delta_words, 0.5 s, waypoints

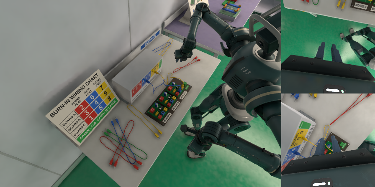R 287 832 869, -6 94 33, 99 1 13, 22. L 248 765 227, -7 100 5, 65 1 76, 22. Base. Camera 1055, 1 82 57, 100 -1 0

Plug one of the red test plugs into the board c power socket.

R right 92 down 11 away 105 tipaway 12 cw 32 tipright 2 L right 0 tipaway 0 B500500500
